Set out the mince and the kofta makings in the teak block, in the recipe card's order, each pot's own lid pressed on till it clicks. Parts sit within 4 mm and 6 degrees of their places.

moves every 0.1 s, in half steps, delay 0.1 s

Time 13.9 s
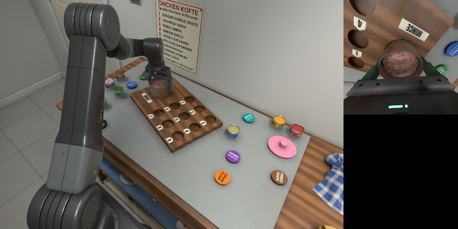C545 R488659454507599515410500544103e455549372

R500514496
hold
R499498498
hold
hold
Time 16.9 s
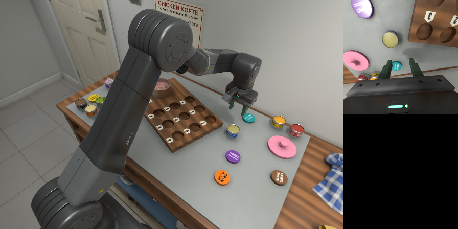C545 R578649397512599512431500573047e500548347

R590508442499512498500
R590508441500510500500
R590510442500510500500
R590510442499510498500
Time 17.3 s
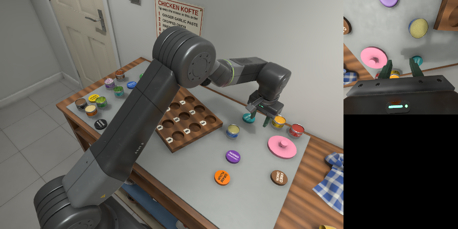C545 R595651386513599511436500577047e512556343

R589510443499512498500
R583510446500510500500
R561516460500508500500
R537522475
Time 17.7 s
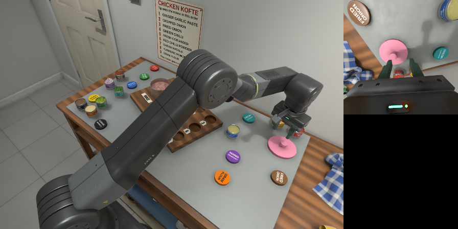C545 R615654373513599510443500582047e523567339

R514514492
R503504497
hold
hold
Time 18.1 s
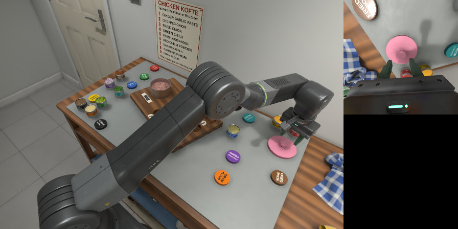C545 R617656372514599510443500582047e525570339

hold
hold
R495496502
hold
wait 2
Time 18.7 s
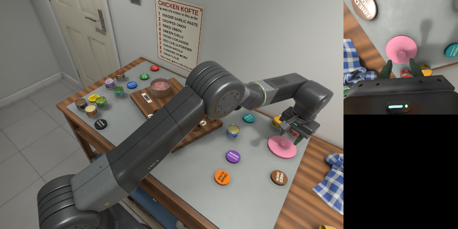C545 R617656373514599510443500582047e525569339

R494510501
R492524501
R492536501
R494542501
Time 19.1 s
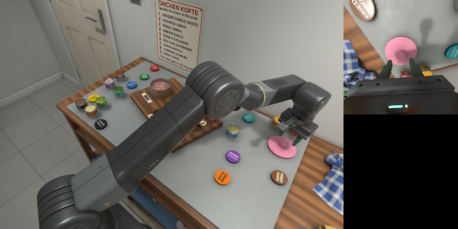C545 R616661373514599510443500582047e525571340

R496536500
R496526500501500497467
R497514499
R498506501500500500500
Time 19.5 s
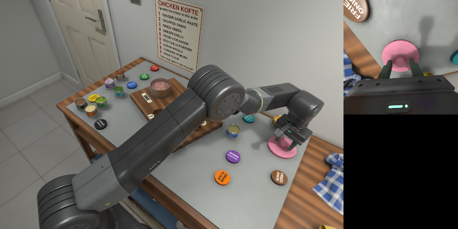C545 R616667373515598510443500582047e526573340

hold
hold
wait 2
R497494499
R497488499
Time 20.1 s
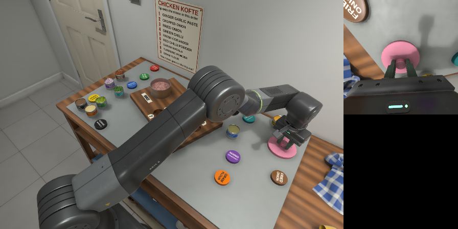C545 R616667373514599510443500582026e526573340

R497470499
R497456499
R497450499
R496454500
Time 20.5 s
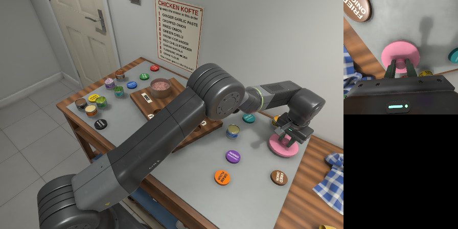C545 R616661373514599510443500582026e525570339

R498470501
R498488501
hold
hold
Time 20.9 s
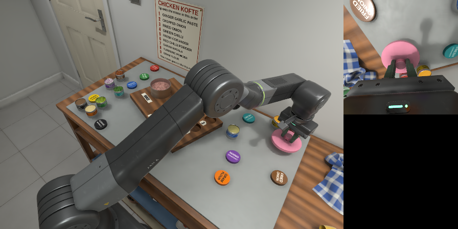C545 R616656373514599510443500582026e524569339

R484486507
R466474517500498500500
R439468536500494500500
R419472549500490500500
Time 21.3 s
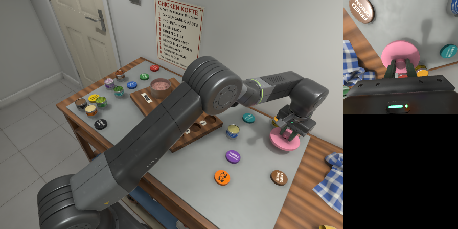C545 R612653376514598510442500582016e519563340

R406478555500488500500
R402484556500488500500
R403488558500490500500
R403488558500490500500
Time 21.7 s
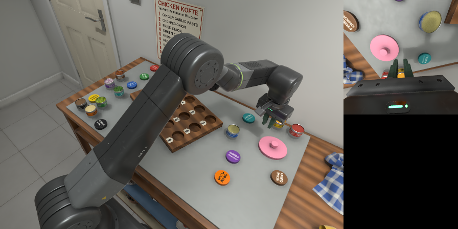C545 R592649388513598511436500577014e507552344

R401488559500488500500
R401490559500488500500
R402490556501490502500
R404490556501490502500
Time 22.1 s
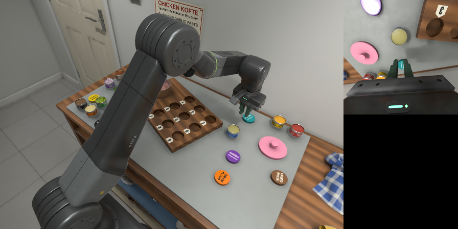C545 R569647402513598512429500571014e495545348

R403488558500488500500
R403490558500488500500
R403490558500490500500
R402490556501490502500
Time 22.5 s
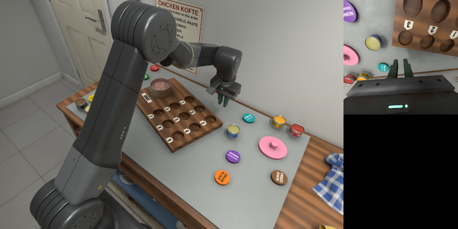C545 R552646414512598513424501565014e483541352

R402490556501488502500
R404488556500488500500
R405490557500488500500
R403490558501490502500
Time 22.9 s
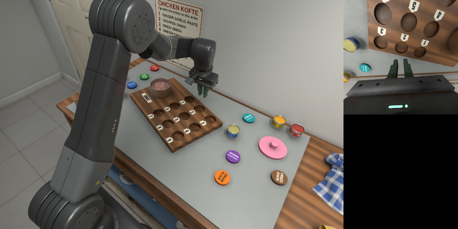C545 R531644426511598514419501559014e473540356

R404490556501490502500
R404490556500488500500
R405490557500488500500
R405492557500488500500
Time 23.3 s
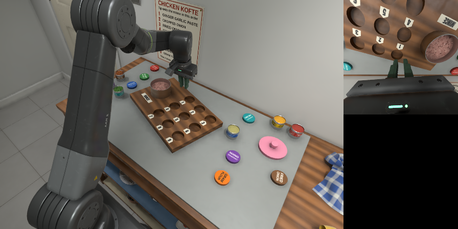C545 R511642439509599514415501552014e463540361

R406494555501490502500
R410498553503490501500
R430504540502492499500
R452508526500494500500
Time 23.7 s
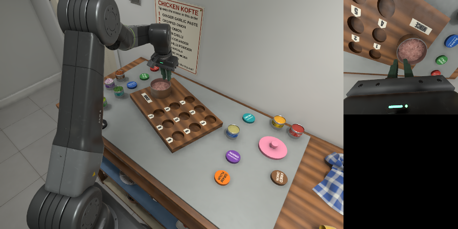C545 R491641451508598515411500545014e455542366

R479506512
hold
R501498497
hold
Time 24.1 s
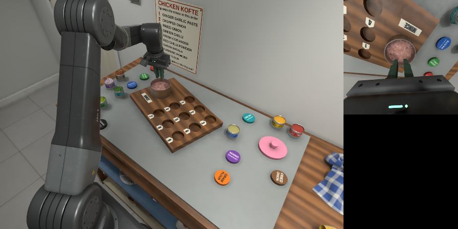C545 R487643454508599515410501544014e454544367

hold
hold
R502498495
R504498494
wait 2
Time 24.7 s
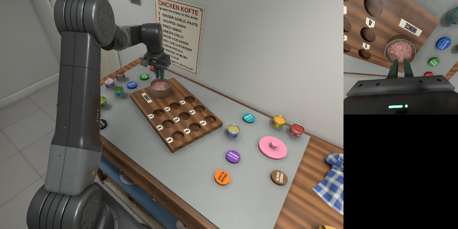C545 R488643454508599515410500544014e454543367

hold
R516494486500502500500
R536490473500504500533
R565492454500508500500
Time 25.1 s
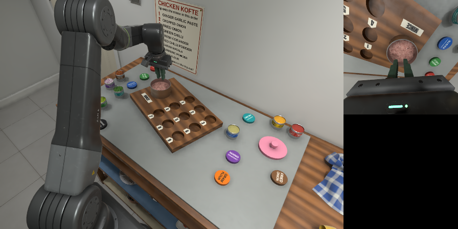C545 R491642451508599515411500545014e455542365

R583498441500510500500
R594504435500510500500
R595506434500510500500
R595508434500512500500
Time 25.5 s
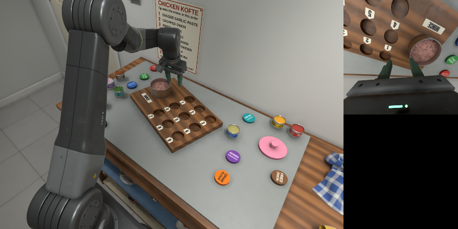C545 R510643438509599514414500551047e464539360

R595508434502512499500
R594508435500512500500
R594508435500512500500
R594508435499512498500
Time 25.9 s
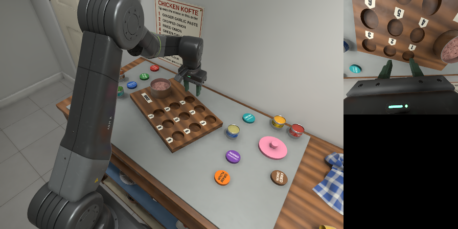C545 R533645423510599514420500560047e474539355

R595508434499512498500
R595508434500512500500
R594510435500510500500
R594510435499510498500
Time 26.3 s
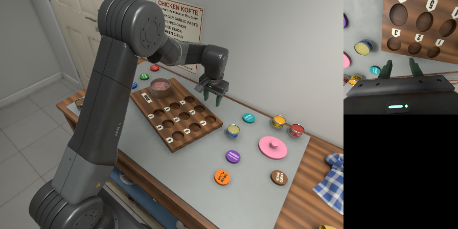C545 R553647409511599513425500566047e485541350

R594508435499512498500
R594508435500512500500
R594510435500512500500
R594510435499512498500
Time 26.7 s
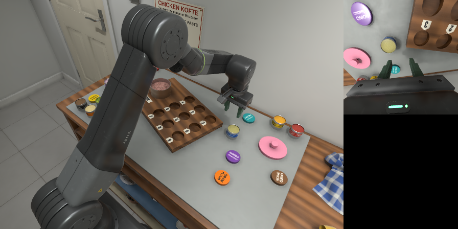C545 R571649397512599512430500572047e496545346

R592508435499512498500
R592508435500512500500
R592510435500510500500
R592512437499510498500
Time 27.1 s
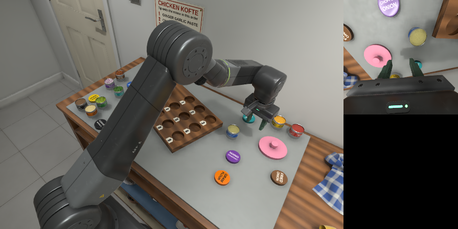C545 R591652383513599511436500577047e508551341

R587516440499510498500
R567518453501510497500
R543518468
R518510486500502500500
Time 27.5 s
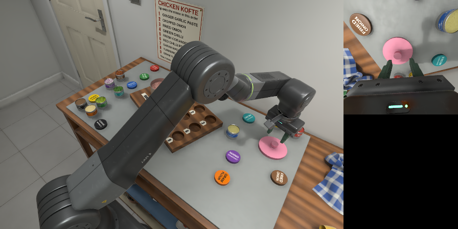C545 R606656372514598510441500581047e518559338

R505502496
hold
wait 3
R496498500
R495498502
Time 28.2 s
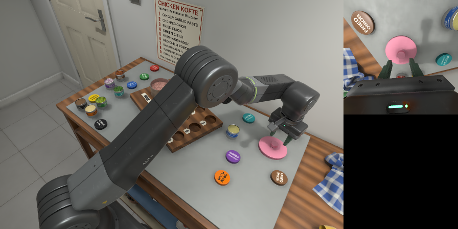C545 R607656372514599510442500581047e518560338

R495496502
hold
hold
hold
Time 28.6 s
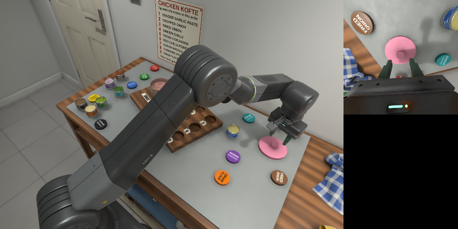C545 R606656372514599510442500581047e518560338

R497510499
R497524499
R497536499
R496542500
